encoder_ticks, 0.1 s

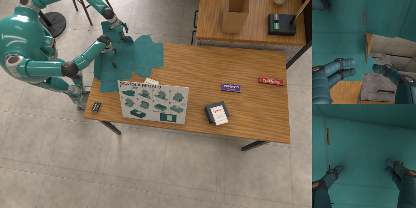R joints 104 36 -88 73 -85 76 142, 557 -50 18, 0 1 -100, -12 99 1, 102, tips 0 -60 145, 12 59 146, -12 60 146. L joints 112 40 -93 66 -89 64 135, 674 95 92, 32 -3 -95, 11 99 0, 35, tips 0 26 130, 12 -25 131, -12 -25 130. Torso joints 437. Base. Camera 943 -912 1364, -6 34 -94, 100 -5 -8
3234,2457,1050,2882,1083,2909,3659,102,0,-60,145,12,59,146,-12,60,146,3320,2507,990,2799,1037,2780,3587,35,0,26,130,12,-25,131,-12,-25,130,437,0,0,2048

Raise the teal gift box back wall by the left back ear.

3225,2448,1042,2872,1078,2907,3652,87,0,-55,146,12,56,147,-12,56,147,3297,2480,995,2744,1053,2784,3537,26,0,22,130,12,-21,131,-12,-21,130,436,0,0,2048
